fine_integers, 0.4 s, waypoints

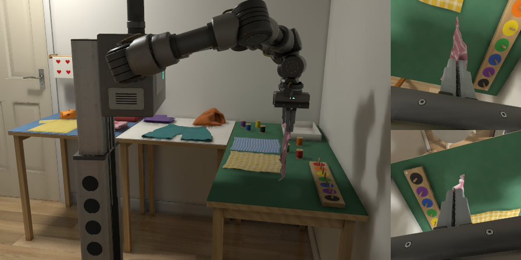R 591 -135 1031, 0 0 -100, -99 15 0, 2. L 620 65 1003, -1 0 -100, 99 -14 -1, 3. Base. Camera 315 -1356 1332, -3 97 -25, 100 4 1
59071,-13514,103077,-20467,23827,19,192,61980,6491,100251,-23657,-20561,49,281,0,0,0

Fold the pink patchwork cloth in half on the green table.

59281,-13626,100003,-20455,23818,-38,0,62308,6460,96897,-23675,-20567,-12,561,12,0,-3
